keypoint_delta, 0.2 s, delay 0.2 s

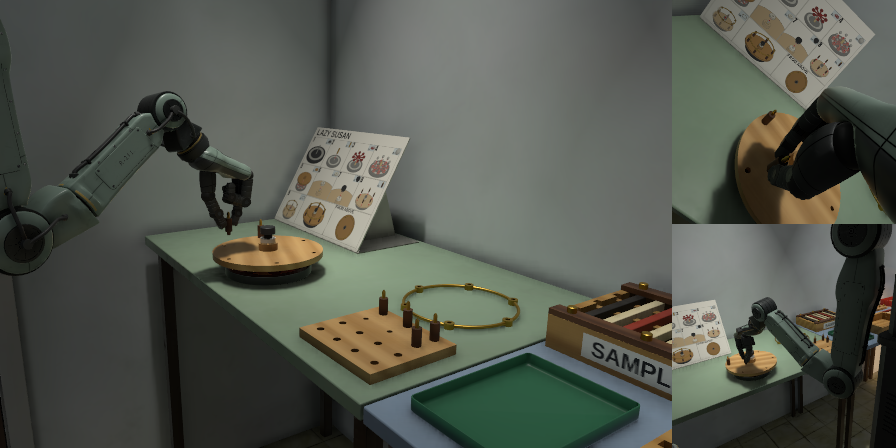R -223 268 1164, 5 100 3, 78 -6 63, 2, tips 20 41 148, 22 69 150, 8 54 76, -13 52 68. Base. Camera 380, 0 23 97, 100 -1 0

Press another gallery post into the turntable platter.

R487523514503499505495499500t503512497i502489496m500500500r500500500 B500500500
